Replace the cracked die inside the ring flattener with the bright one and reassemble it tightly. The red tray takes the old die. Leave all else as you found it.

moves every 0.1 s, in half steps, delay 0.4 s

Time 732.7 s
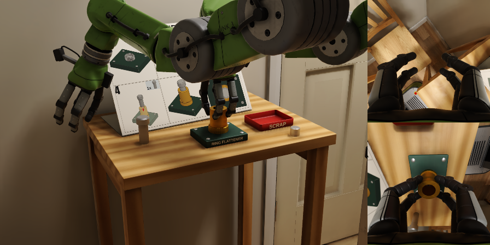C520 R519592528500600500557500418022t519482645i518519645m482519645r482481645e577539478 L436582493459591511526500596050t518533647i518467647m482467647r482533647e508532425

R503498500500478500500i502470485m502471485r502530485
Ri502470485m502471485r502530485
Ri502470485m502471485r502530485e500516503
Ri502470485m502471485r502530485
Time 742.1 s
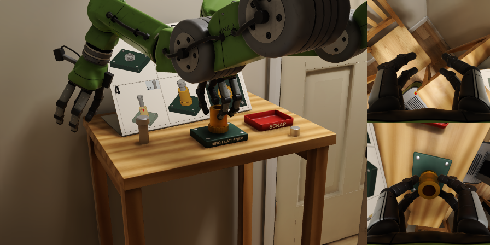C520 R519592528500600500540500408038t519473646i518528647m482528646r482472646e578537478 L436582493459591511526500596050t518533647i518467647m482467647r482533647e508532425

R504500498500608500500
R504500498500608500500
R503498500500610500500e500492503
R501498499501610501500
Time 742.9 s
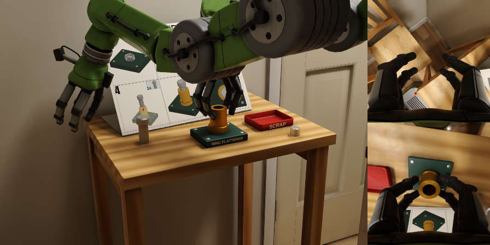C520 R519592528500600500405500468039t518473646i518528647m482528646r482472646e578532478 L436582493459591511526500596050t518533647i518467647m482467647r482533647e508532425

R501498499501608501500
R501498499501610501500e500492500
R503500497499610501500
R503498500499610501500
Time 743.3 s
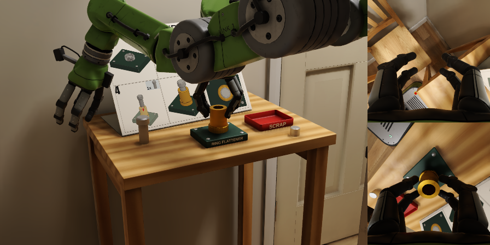C520 R519592528500600500408500538039t518473646i518528647m482528646r482472646e578530478 L436582493459591511526500596050t518533647i518467647m482467647r482533647e508532425

R503498500500608500500
R501498499501608499500
R501498499500608500500
R501498499501610501500e500492500
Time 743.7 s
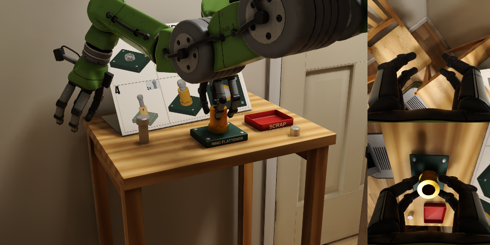C520 R519592528500600500475500597039t518473646i518528647m482528646r482472646e578526478 L436582493459591511526500596050t518533647i518467647m482467647r482533647e508532425

R504500498501610501500
R503500497500608500500
R501498499500600500500
R501498499500564500500
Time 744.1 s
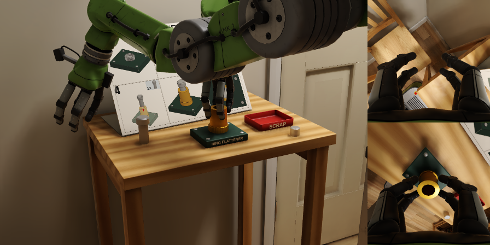C520 R519592528500600500555500584039t518473646i518528647m482528646r482472646e578523478 L436582493459591511526500596050t518533647i518467647m482467647r482533647e508532425

hold
R503498500
hold
Rt500502500i500497500m500498500r500502500
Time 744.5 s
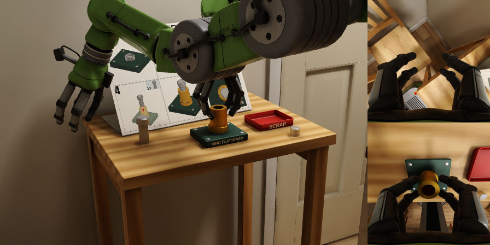C520 R519592528500600500595500531039t518473646i518528647m482528646r482472646e578520478 L436582493459591511526500596050t518533647i518467647m482467647r482533647e508532425

R501498499500496500500t500504500i500495500m500495500r500504500
R501500499500492500500r500504500
R501500499500488500500t500504500i500495500m500496500r500504500
R503498500500478500500t500504500i500495500m500496500r500504500
R503496500500444500500i500495500m500496500r500504500
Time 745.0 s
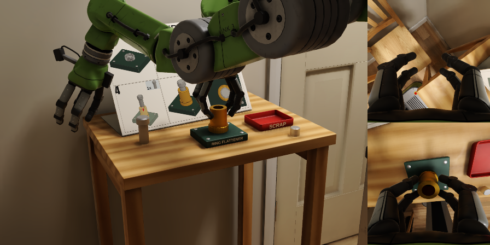C520 R519592528500600500595500530037t518474646i518527647m482527646r482473646e578520478 L436582493459591511526500596050t518533647i518467647m482467647r482533647e508532425

R501498499501412501500t500499500m500501500r500501500
R503498497500396500500t500508498i500488496m500488496r500513496
R503498497500392500500t500517493i500475489m500475489r500526489e500520500 Le499498501
R501500499500392500500t500525489i500466482m500466483r500535483
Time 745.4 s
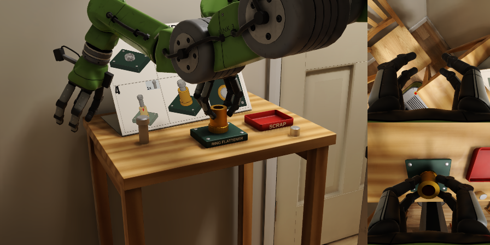C520 R519592528500600500586500552026t518479646i518521647m482522647r482477647e577521478 L436582493459591511526500596050t518533647i518467647m482467647r482533647e508532425

R504498498500392500500t500523489m500468484
R504496498500394500500m500469485
R503496500500392500500t499521490r500532484
R503496500500392500500
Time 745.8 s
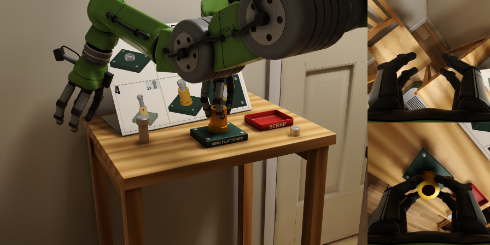C520 R519592528500600500533500595022t519481646i518519646m482519645r482479646e578523478 L436582493459591511526501596050t518533647i518467647m482467647r482533647e508532425

R503496500500392500500i500467483
R503496500500392500500
R503496500500392500500
R503496500500392500500
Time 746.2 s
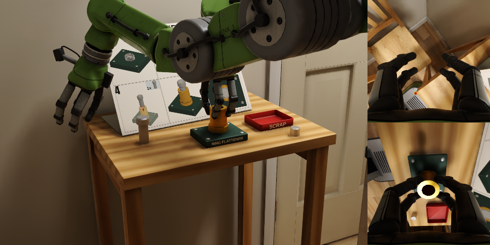C520 R519592528500600500445500584021t520482645i518519646m482518645r482480645e578527477 L436582493459591511526500596050t518533647i518467647m482467647r482533647e508532425

R503496500500392500500
R503496500500392500500
R503496500500394500500
R503496500500394500500
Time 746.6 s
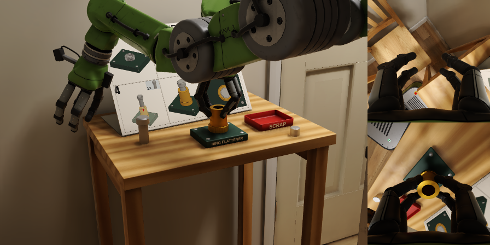C520 R519592528500600500404500527021t520482645i518519646m482518645r482480645e578529478 L436582493459591511526500596050t518533647i518467647m482467647r482533647e508532425

R503496500500392500500
R503496500500392500500
R503496500500392500500
R503496500500392500500
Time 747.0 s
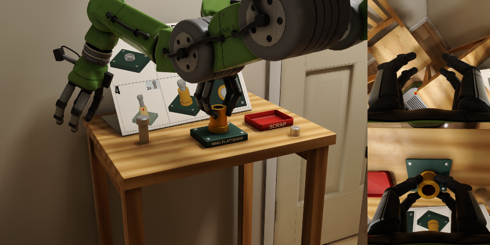C520 R519592528500600500414500449021t520482645i518519646m482518645r482480645e578532478 L436582493459591511526500596050t518533647i518467647m482467647r482533647e508532425

R503496500500394500500i501467482m501470485r501531484
R503496500501394501500i501467482m501470485r501531484
R503496500501392501500t498520491i501467483m501470486r501531485
R503496500500392500500i501467483m502470486r502531485
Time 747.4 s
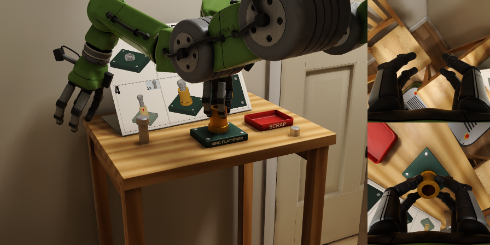C520 R519592527500600499478499402021t520482645i518519646m482518645r482480645e578534478 L436582493459591511526500596050t518533647i518467647m482467647r482533647e508532425

R501496501500392500500i502467483m502470486r502531485
R501496501500392500500i502467482m502470485r502531484
R503496500501400501500i502467482m502470485r502531484
R503496500501438501500i502467482m502470485r502531484
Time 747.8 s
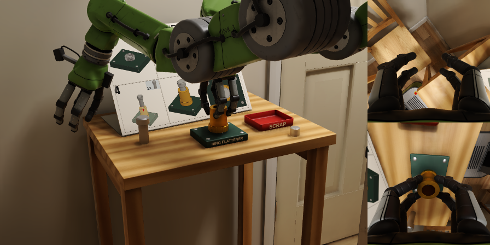C520 R519592527500600500555500417021t520482645i518519646m482518645r482480645e578536478 L436582493459591511526500596050t518533647i518467647m482467647r482533647e508532425

Ri502467482m502470485r502531484
Ri502467482m502470485r502531484
R503496500500500500500i502467482m502470485r502531484
Ri502467482m502470485r502531484
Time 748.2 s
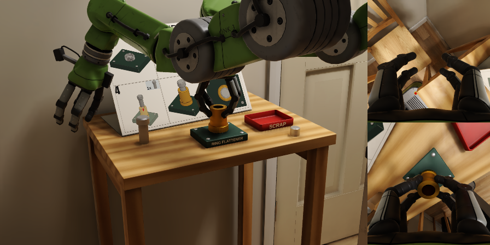C520 R519592528500600500598500479021t520482645i518518646m482518645r482480645e578539478 L436582493459591511526500596050t518533647i518467647m482467647r482533647e508532425

Rt499516493i502474488m502477490r502525489
R503496500501498501500t499505498i501491497m501492497r501509497
R503496500501496501500t500499500i500501500m500501500r500499500
R503498500500502500500t500499500i500501500m500501500r500499500
R501498501500518500500t500499500i500501500m500501500r500499500
R503498500500554500500t500498500i500501500m500502500r500499500
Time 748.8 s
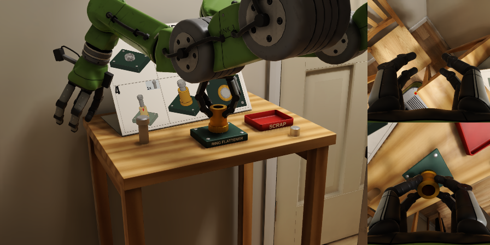C520 R519592528500600500598500482022t520481645i518519646m482519645r482480645e578539478 L436582493459591511526500596050t518533647i518467647m482467647r482533647e508532425

R501498499500590500500t500495500i500506500m500504500r500496500
R501500499500606500500t499494500i500507500m500505500r500495500
R501500499500610500500t499495500i500505500m500505500r500494500
R503500497500610500500t499498501r500497501
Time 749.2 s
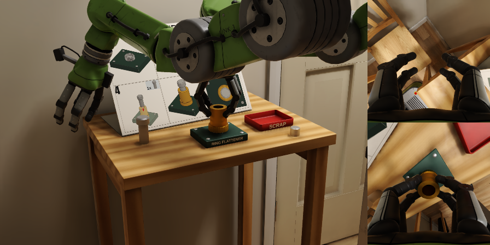C520 R519591528500600500596500471026t520479646i518521646m482522646r482477646e577538478 L436582493459591511526500596050t518533647i518467647m482467647r482533647e508532425

R503498497500610500500t499499501m500501500
R501498499500608500500
R503498500500610500500r500501500
R503500500500610500500
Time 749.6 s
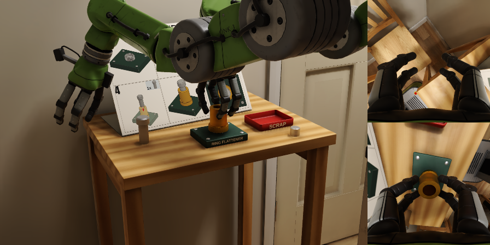C520 R519592528500600500537500407038t519473646i518527646m482528646r482472646e578535478 L436582493459591511526500596050t518533647i518467647m482467647r482533647e508532425

R501498499500608500500
R501498499500608500500
R501498499501610501500
R503498500501610501500
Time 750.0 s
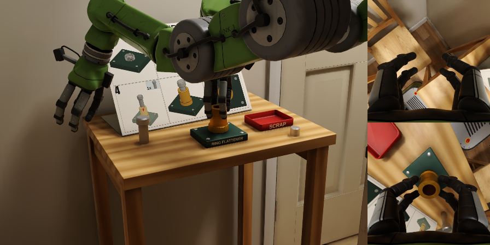C520 R519592528500600500457500410039t518473647i518527646m482528646r482472647e578532478 L436582493459591511526500596050t518533647i518467647m482467647r482533647e508532425

R503498497500608500500
R504498498500608500500
R501498499500610500500
R501500499500610500500
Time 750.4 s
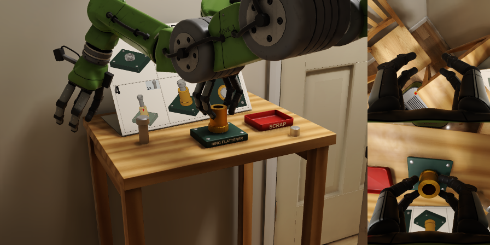C520 R519591528500600500404500471039t518473647i518527646m482528646r482472647e578529478 L436582493459591511526500596050t518533647i518467647m482467647r482533647e508532425

R501498499500610500500
R503498500501610501500
R503498500501610501500
R503500500500610500500
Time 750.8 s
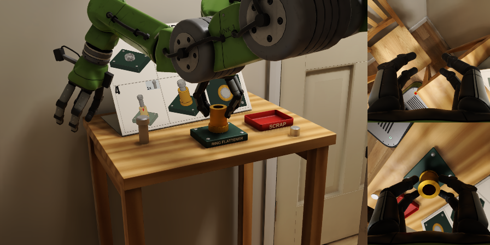C520 R519592528500600500414500550039t518473647i518527646m482528646r482472647e578525478 L436582493459591511526500596050t518533647i518467647m482467647r482533647e508532425

R503498500500610500500
R501498499501610501500
R503498497501608501500
R503498497500608500500
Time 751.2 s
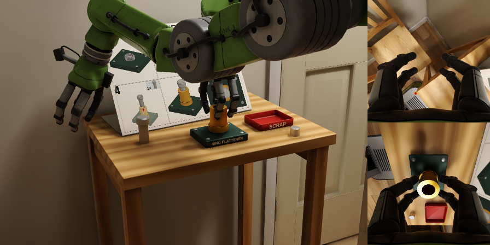C520 R519592528500600500479500598039t518473647i518527646m482528646r482472647e578521478 L436582493459591511526500596050t518533647i518467647m482467647r482533647e508532425

R501498499500610500500
R501498499500610500500
R501498499501602501500
R503500500500562500500
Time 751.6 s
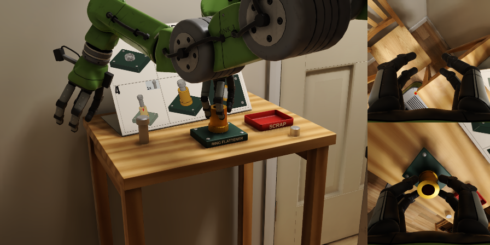C520 R519591528500600500558500582039t518473647i518527646m482528646r482472647e577518478 L436582493459591511526500596050t518533647i518467647m482467647r482533647e508532425

R501498499500522500500
hold
hold
R503500500500496500500t500503500i500498500m500498500r500503500
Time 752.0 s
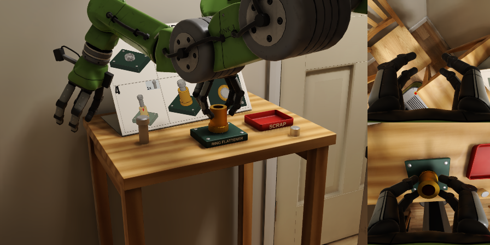C520 R519592528500600500596500527039t518473647i518527646m482528646r482472647e577514478 L436582493459591511526500596050t518533647i518467647m482467647r482533647e508532425

R503500500500492500500t500505500i500496500m500493500r500505500e501512501 Le499498501
R503498500500486500500m500491500r500505500e503516500 Le499496501
R503498497500476500500t500505500i500496500m500496500r500505500
R501498499500444500500t500505500i500496500m500496500r500505500
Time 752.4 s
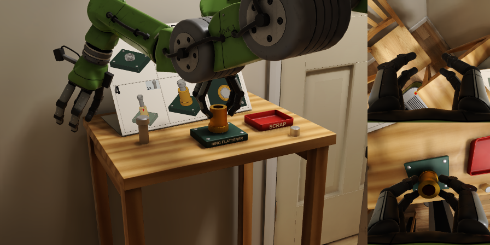C520 R519591528500600500597500526039t518473647i518527646m482528646r482472647e577514478 L436582493459591511526500596050t518533647i518467647m482467647r482533647e508532425

R501498499500412500500t500499500i500496500m500502500r500505500
R504498498500396500500t500504499i500495499m500494499r500506498
R504500498499392501500t500513495i500483494m500480493r500520493
R503500500499392501500t500523490i500471486m500468485r500531485
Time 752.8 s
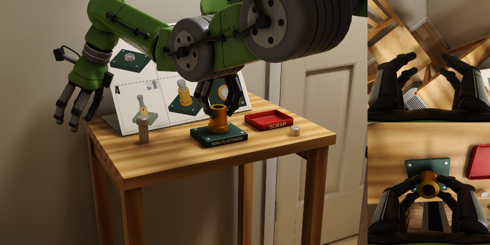C520 R519591528500600500588500548028t518479647i518522646m482522646r482477647e577517478 L436582493459591511526501596050t518533647i518467647m482467647r482533647e508531425

R503498500500392500500t500525488i500467483m500466482r500534482
R503498500500390500500t499523490i500469485m500469485r500533484
R501496499500392500500t499521491i500470486r500531485
R501496499500392500500t498521490i500470485
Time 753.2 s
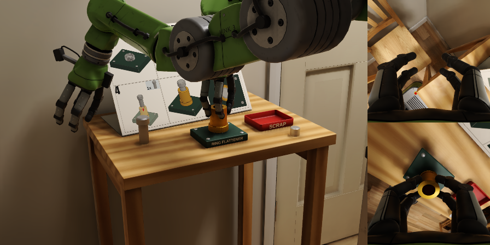C520 R519592528500600500527500596023t519481646i518520646m482519646r482480646e578520478 L436582493459591511526500596050t518533647i518467647m482467647r482533647e508531425

R503496500500392500500
R503496500500392500500
R503496500500392500500
R503496500500392500500
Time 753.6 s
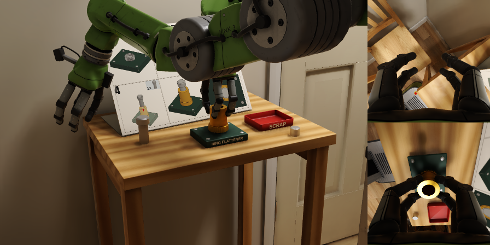C520 R519592528500600500448500585022t520482645i518519645m482518645r482481646e578523478 L436582493459591511526501596050t518533647i518467647m482467647r482533647e508531425

R503496500500392500500
R503496500500392500500
R503496500500392500500
R503496500500392500500
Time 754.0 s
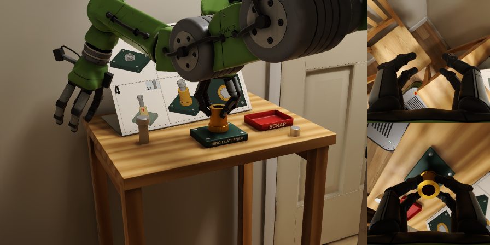C520 R519592528500600500405500530022t520482645i518519645m482518645r482481646e578525478 L436582493459591511526500596050t518533647i518467647m482467647r482533647e508531425

R503496500500392500500
R503496500500392500500
R503496500500392500500
R503496500500392500500
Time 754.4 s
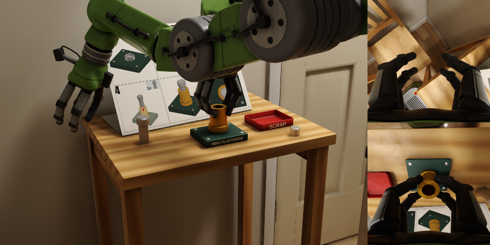C520 R519592528500600500418500443022t520482645i518520645m482518645r482481646e578528478 L436582493459591511526500596050t518533647i518467647m482467647r482533647e508531425

R503496500500392500500
R503496500500392500500
R503496500500392500500
R503496500500392500500
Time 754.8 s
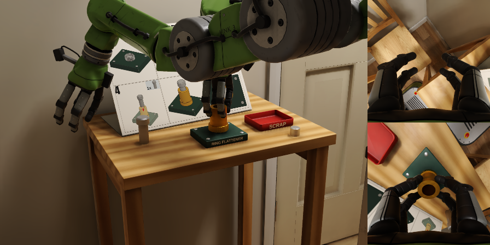C520 R519591528500600500486500401022t520482645i518520645m482519645r482481646e578531478 L436582493459591511526500596050t518533647i518467647m482467647r482533647e508531425

R503496500500392500500t498521491i501469485m501470485r501530485
R503496500500392500500i501470485m501470485r501530485
R503496500501400501500i501470485m501470485r501530485
R503496500501438501500i501470485m501470485r501530485
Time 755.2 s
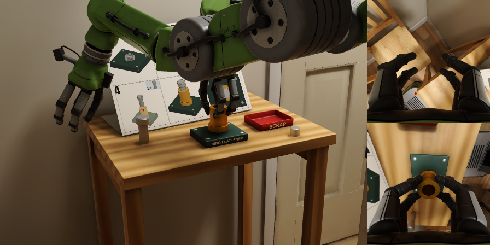C520 R519591528501600500554500416022t520482645i518520645m482519645r482481646e578533478 L436582493459591511526500596050t518533647i518467647m482467647r482533647e508531425

R503496500500478500500i501470486m501470486r501530486
Rt498521491i501470486m501471486r501530486
R503496500500500500500i502471486m502471486r502530486
Rt499516494i501477491m501477491r501523491
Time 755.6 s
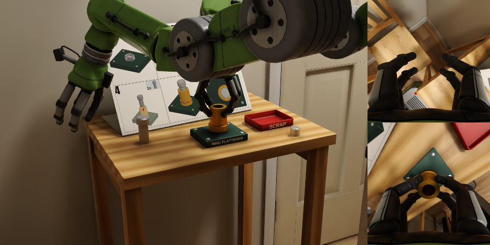C520 R519591527500600501597500475022t519482646i518519645m482518645r482481646e578536478 L436582493459591511526500596050t518533647i518467647m482467647r482533647e508531425

R503496500500498500500t500505498i500492497m500492497r500508497
R503496500500496500500t500499500i500501500m500501500r500499500
R503498500500502500500t500499500i500501500m500501500
R503498500500516500500t500498500i500501500m500501500r500499500
R503498500500554500500t500498500i500501500m500502500r500499500
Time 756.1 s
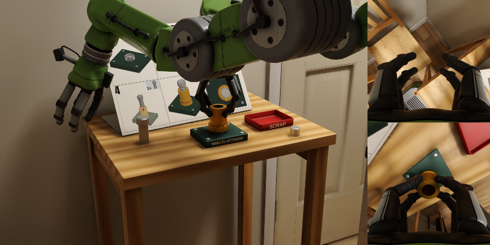C520 R519591527500600500598500480023t520481646i518520646m482519646r482480646e578536478 L436582493459591511526500596050t518533647i518467647m482467647r482533647e508531425

R503498500500592500500t499495500i500505500m500505500r500495500
R503500500500608500500t499495500i500506500m500506500r500494500
R503500500500610500500r500494500
R501500499500610500500t499498500i500502500m500503500r500497500
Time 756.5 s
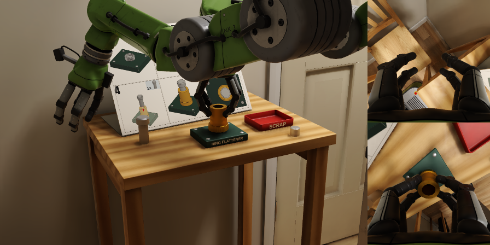C520 R519591528501600500593500463028t520478646i518522646m482522646r482478646e578535478 L436582493459591511526500596050t518533647i518467647m482467647r482533647e508531425

R503498497500610500500
R503498497501610501500t500499500
R501498499500610500500
R501500499500610500500
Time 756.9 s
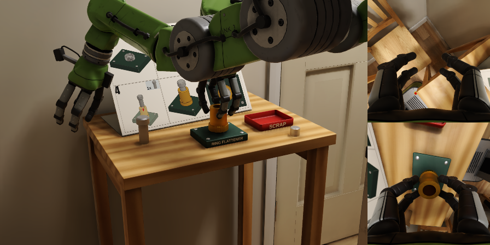C520 R519591528501600500536500407038t519473646i518528646m482528646r482472646e578532478 L436582493459591511526501596050t518533647i518467647m482467647r482533647e508531425

R501498499500610500500
R501498499500610500500
R503498500500610500500
R503498500500610500500
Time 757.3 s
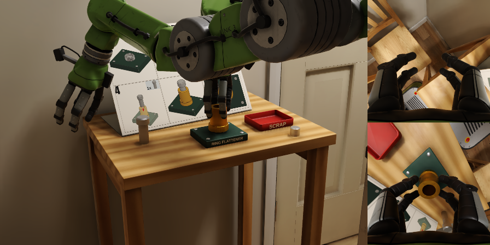C520 R519591528500600500455500411039t519472646i518528646m482528646r482472646e578529478 L436582493459591511526500596050t518533647i518467647m482467647r482533647e508531425

R501498499500610500500
R501498499500610500500e499492501
R501498499501610501500
R504500498501610501500
